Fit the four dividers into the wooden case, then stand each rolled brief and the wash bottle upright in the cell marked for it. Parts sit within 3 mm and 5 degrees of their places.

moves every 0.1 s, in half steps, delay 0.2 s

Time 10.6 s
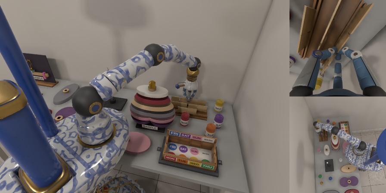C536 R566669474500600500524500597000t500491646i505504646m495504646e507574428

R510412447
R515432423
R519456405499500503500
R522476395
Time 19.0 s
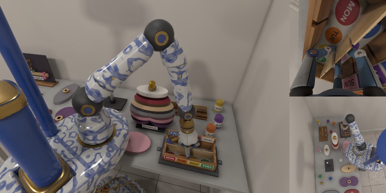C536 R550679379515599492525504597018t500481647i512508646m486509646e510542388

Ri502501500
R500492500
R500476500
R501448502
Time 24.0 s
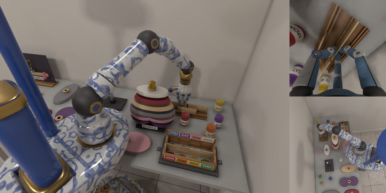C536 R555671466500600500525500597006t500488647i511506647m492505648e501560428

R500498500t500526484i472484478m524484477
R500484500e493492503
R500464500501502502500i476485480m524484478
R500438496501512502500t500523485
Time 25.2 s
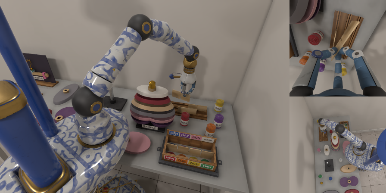C536 R556645455500600500557500582000t500491646i506504645m496504646e493543420

R506496393498534501500
R505498391498532501500
R504500389498530501500
R500500389498530501500
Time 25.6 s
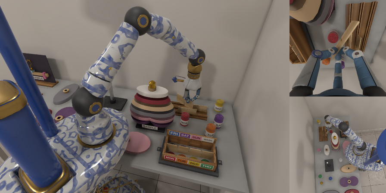C536 R557643434500600501576500564000t500491646i506504645m496504646e492536412

R494500391500530500500e499484468
R489500393500532500500e497484469
R482500398498534501500
R475498407498536501500
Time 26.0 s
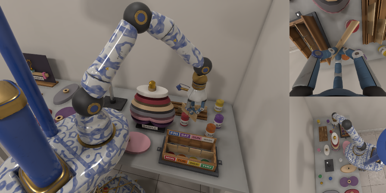C536 R558643411500600501589500546000t500491646i506504645m496504646e493532404

R468498416500538500500
R460500430500538500500
R454502441499536503500
R440508446499536503500
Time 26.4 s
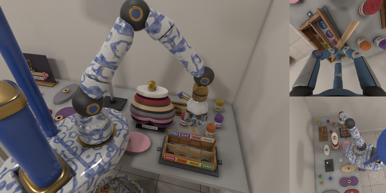C536 R553643391500600501598500521000t500491646i506504645m496504646e491528397

R430518446498536501500
R440536455498536501500
R458548469500532500500
R479548485500524500500
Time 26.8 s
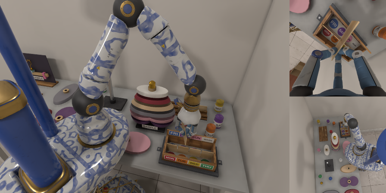C536 R541645378500600501600500495000t500491646i506504645m496504646e487524392

R491534493500516500500
R496518500498510501500
R498506501
R500500500500500500500
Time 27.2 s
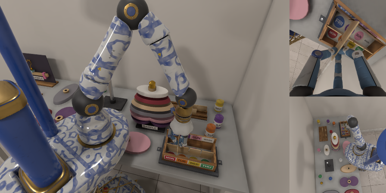C536 R535654374500600501597500477000t500491646i506504645m496504646e491526391

hold
hold
R501502502
R501502504501500502500
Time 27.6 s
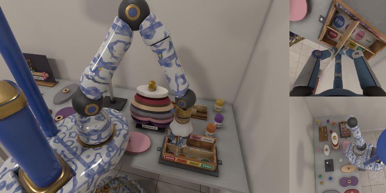C536 R535655374500600501597500475000t500491646i506504645m496504646e491526392

R502502506
R502504506501500502500
R502506506501500502500
R504510505
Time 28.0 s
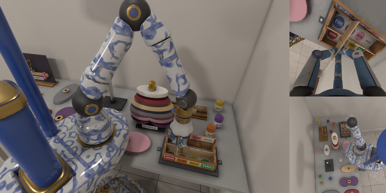C536 R535655374499600501597501475000t500491646i506504645m496504646e492527392

R503516503
R500522500
R499528498
R500536500
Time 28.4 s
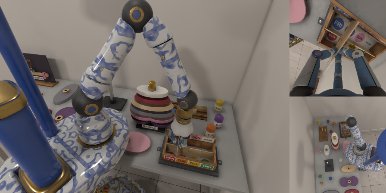C536 R536658375498600501597502475000t500491646i506504645m496504646e494528393

R500544500
R500548500500500500500
R500538500
R498524501
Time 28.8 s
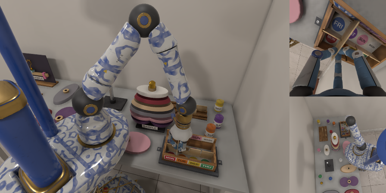C536 R536665375498600501597502475000t500491646i506504645m496504646e499532392

R498510501500500500500
hold
hold
R498510501
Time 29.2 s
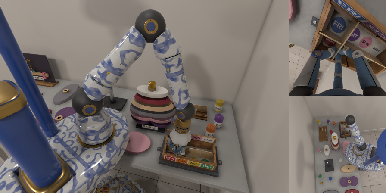C536 R536671375499600502597502475000t500491646i506504644m496504646e503536391

R500514500
hold
hold
Rt500518490i482489487m519488485
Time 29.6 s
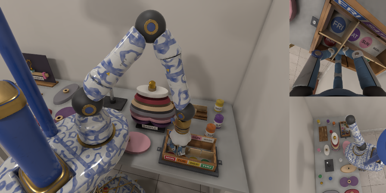C536 R536671375499600502597502475000t500491646i505504644m496504646e504536390

Rt500506497i494496496m507496496
Rt500499500i501500500m499500500
Rt500499500i501501500m499501500
R498512501t500499500i502501500m499501500
Rt500499499i503502500m498502500
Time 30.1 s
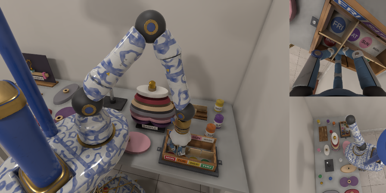C536 R536671375499600502597502475000t500490647i506504645m495504646e504536390

Rt500496499i507504501m493504500
Rt500495499i511505502m489505500
Rt500496500i514506503m487505501
Ri518506504m484505502
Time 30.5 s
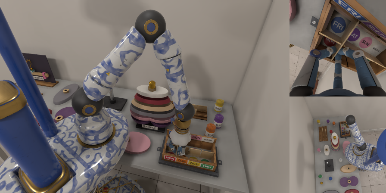C536 R536671375499600502597501475002t500487646i505505643m495505645e504536390

R500510500i520506505m483505504
R502496499i521507507m482506506
R502478499499498503500i521507507m482505506
R506458504499486503500i519506507m484505506
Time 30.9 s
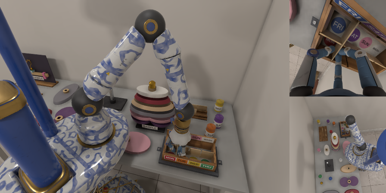C536 R536671376499600502597501475009t500483646i508507642m492507642e503535391

R509444512500472500500i514504505m489503504
R520442524499462498500i505501502m500500501
R533450535499460498500i491496498m508497498
R547464548499462498500i487495497m510497498
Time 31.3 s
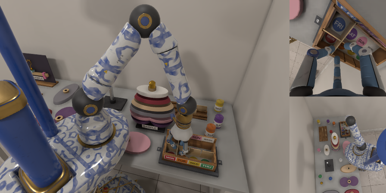C536 R537663376499600501599501484034t500483646i528513649m475512649e498531392

R555474560501462497500i488496497m508497498
R563486570501460497500i493498498e512520532
R570494576501462497500
R570500580501462497500m501500500
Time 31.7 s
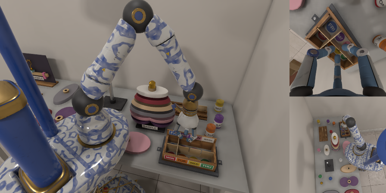C536 R546654386500600501599500513022t500483646i518509647m483509647e494529395

R567500579501462497500
R561500579503460497500
R557500581503460497500
R552500585502462495500
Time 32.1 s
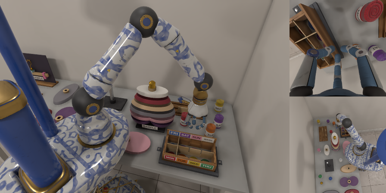C536 R560654402501600501592499540018t500483646i515509646m485508647e499536402

R548502586502462495500
R545502590503462497500
R543500590503462497500
R539500596503462497500
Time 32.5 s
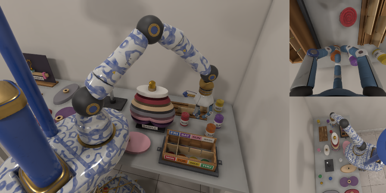C536 R570654420503600503577496564018t500483646i515509646m485508647e504543407

R536502600503464497500
R536508600504464499500
R534514594504464499500
R528520577504464499500
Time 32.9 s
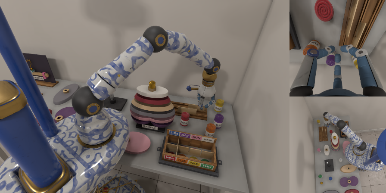C536 R578654441503600505556494582018t500483646i515509646m485508647e509554413

R518524553503466497500
R511522528503472497500
R506518510504482499500
R503510503504490499500
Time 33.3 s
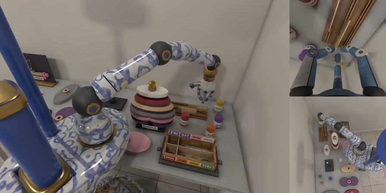C536 R584658457502600507533493594018t500483646i515509646m485508647e514569417

hold
R500498500500500500500
hold
hold
